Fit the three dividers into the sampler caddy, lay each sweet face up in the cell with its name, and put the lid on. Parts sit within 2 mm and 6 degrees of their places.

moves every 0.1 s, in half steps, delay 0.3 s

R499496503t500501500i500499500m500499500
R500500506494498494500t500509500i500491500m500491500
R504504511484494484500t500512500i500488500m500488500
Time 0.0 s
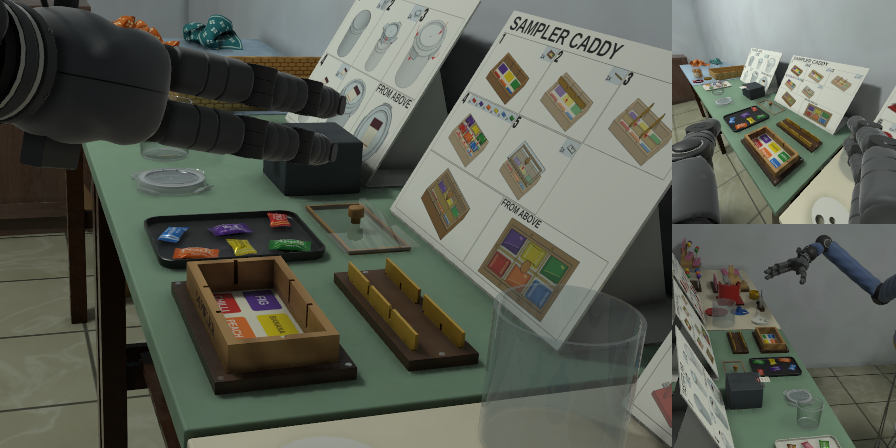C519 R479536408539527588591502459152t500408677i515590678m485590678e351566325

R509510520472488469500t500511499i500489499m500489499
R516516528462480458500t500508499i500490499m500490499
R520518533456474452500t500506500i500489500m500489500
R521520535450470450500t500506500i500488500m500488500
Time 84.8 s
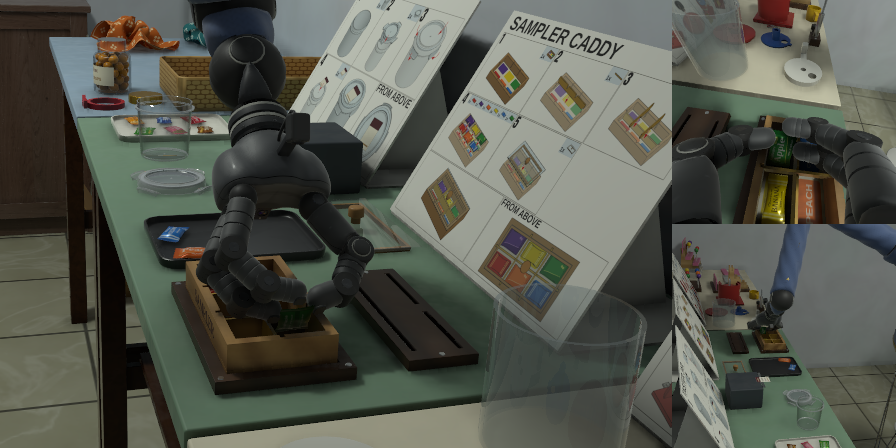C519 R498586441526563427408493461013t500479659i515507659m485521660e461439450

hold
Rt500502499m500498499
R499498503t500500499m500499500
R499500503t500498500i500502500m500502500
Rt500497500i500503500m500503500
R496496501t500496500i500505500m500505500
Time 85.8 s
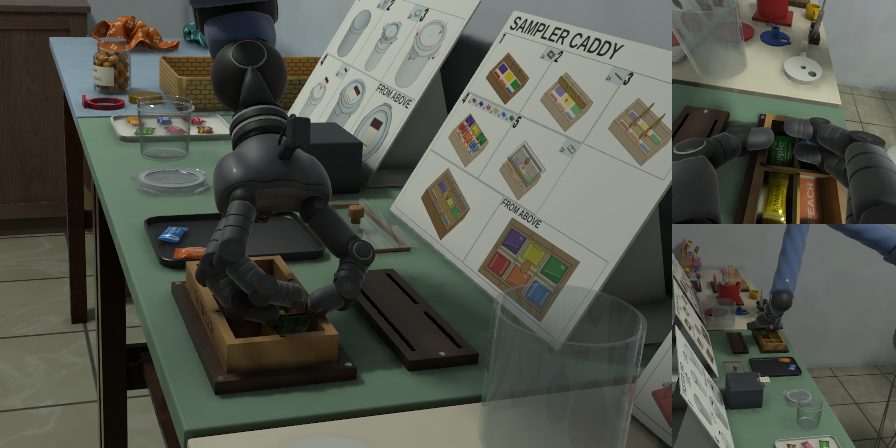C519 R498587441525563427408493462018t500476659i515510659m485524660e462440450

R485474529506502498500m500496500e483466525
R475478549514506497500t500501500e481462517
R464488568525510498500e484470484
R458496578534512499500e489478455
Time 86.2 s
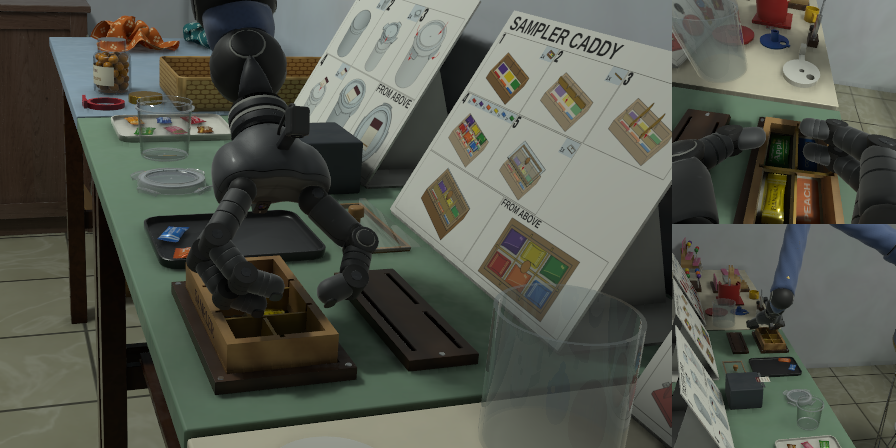C519 R497584442525564427408493462040t500468659i515528660m485533660e460437450

R454502586538516499500
R452504591542520500500
R450506594543520502500e505518411
R450506592542520504500
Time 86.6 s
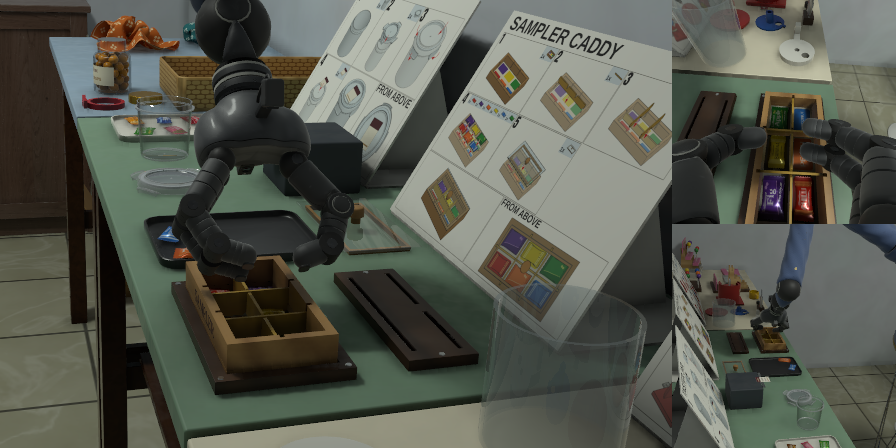C519 R490582455523574437406501467038t500469659i515529660m485530660e456429449

R452506591542522504500
R452506593542522506500
R450506592541522507500
R451508589539522508500e509544435
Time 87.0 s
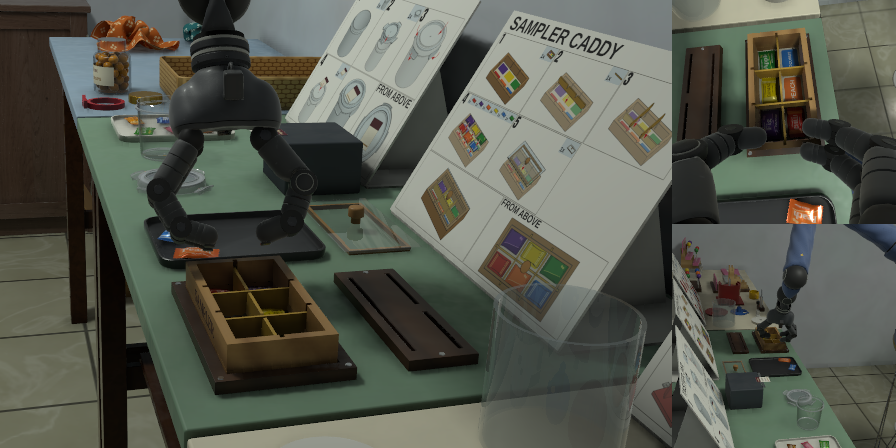C519 R480584475515590459402508482038t500469659i515529660m485530660e456430434

R452512587536522511500e510546445
R458516578531518510500e513548457
R466522565522512507500
R475524549512508504500
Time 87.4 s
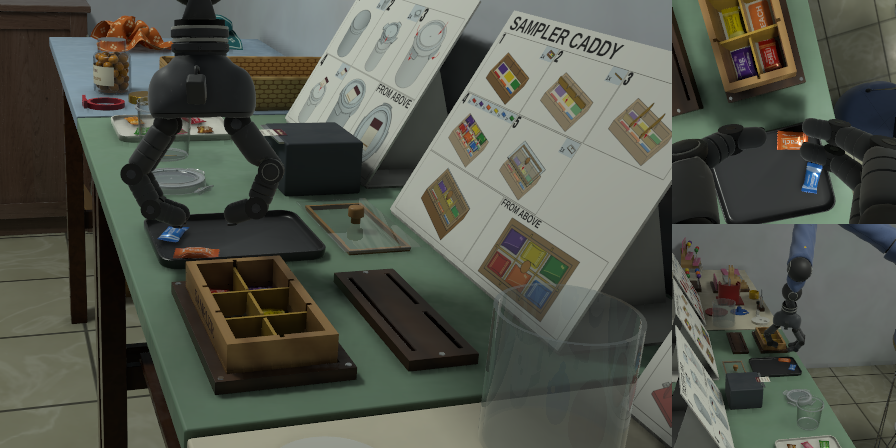C519 R471586492507598481400507498038t500469659i515529660m485530660e458437421

R481524536
R488516521
hold
hold
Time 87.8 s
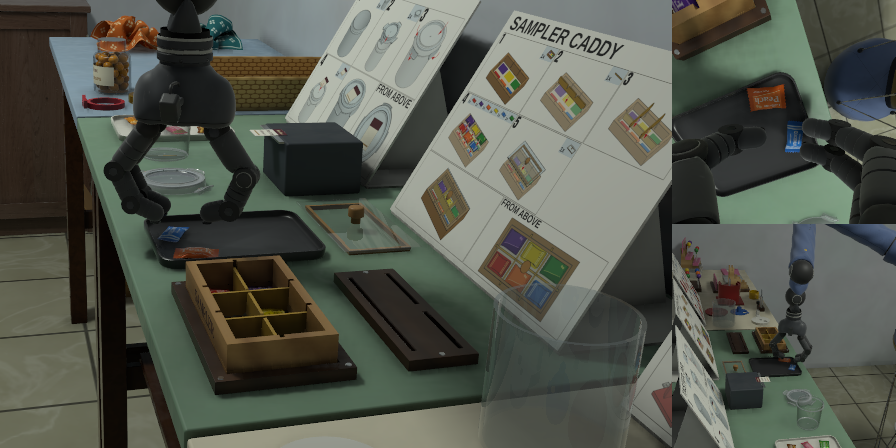C519 R462591509500600499401500511038t500469659i515529660m485530660e461445419

R498498501
hold
R499502503
R501506502
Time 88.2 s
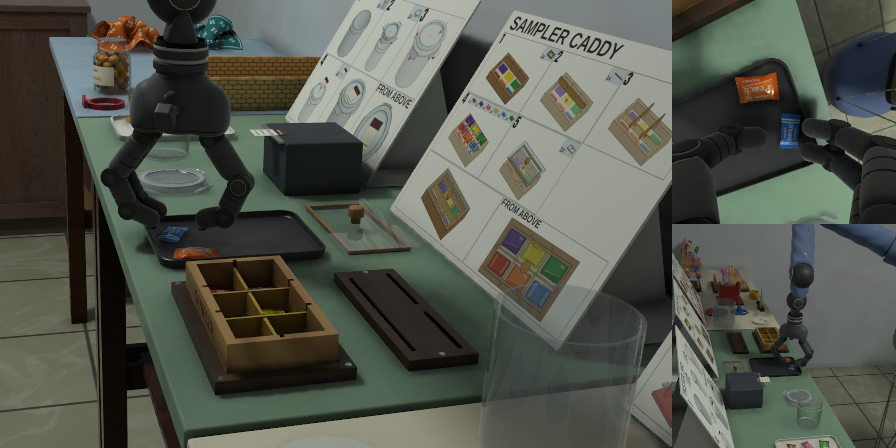C519 R460593511500600499401500512038t500469659i515529660m485530660e462447420

R500508500
R498506501
R501502502
R506498504
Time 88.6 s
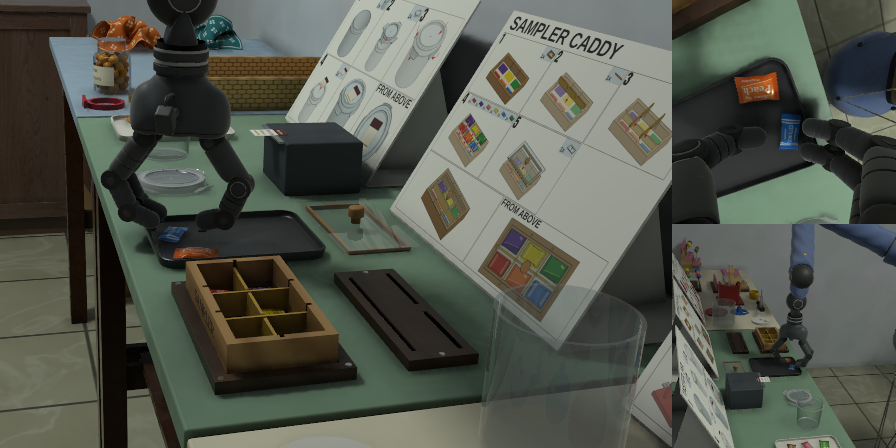C519 R460594511500600500401500512038t500469659i515529660m485530660e463448420

R515500505
R522504507
R525506510
R527504512502500499500
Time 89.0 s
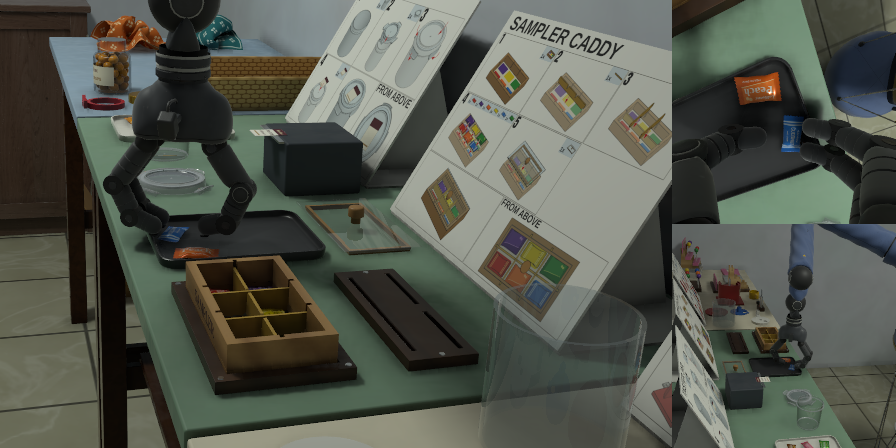C519 R461595511500600500401500512038t500469659i515529660m485530660e463449421

R527500510e501504504
R527498510
R518494509
R508490504
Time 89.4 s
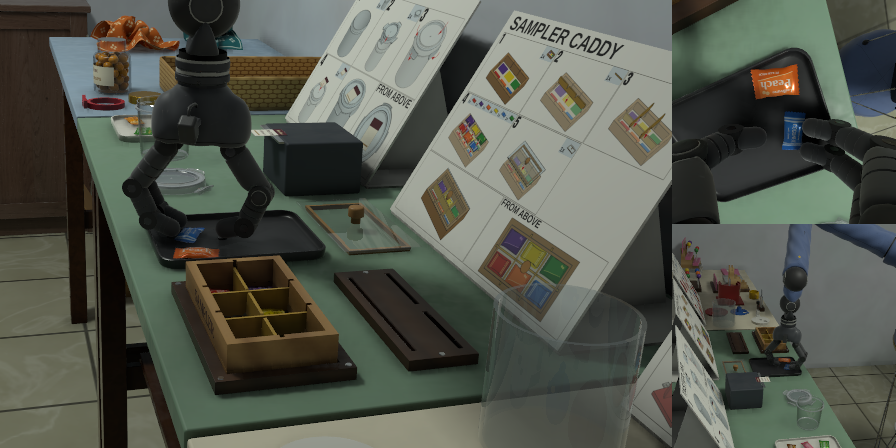C519 R467596513500600500401500511038t500469659i515529660m485530660e464451421

R494486494
R483488481
R481490475
R483492476
